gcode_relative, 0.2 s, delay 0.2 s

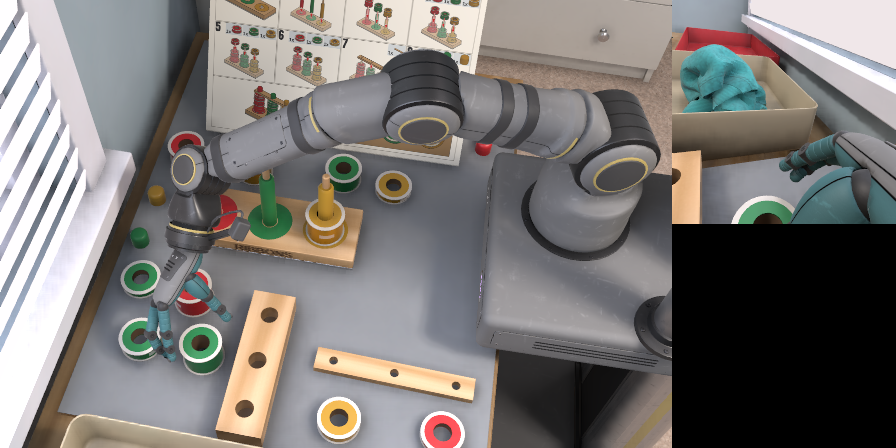R 544 243 836, -43 39 -82, 67 74 0, 78, tips 12 -6 105, 20 84 106, 6 85 105. Base. Camera 296 720 1848, 8 -56 -83, -99 -16 2

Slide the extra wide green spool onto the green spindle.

G91 G1 X0.8 Y-0.3 Z-17.5 A0.0 B0.0 C0.0 S53.8
M100 (thumb) 0.1 5.4 -0.2
M100 (index) -0.1 -5.3 -0.3
M100 (middle) 0.0 -6.4 0.0
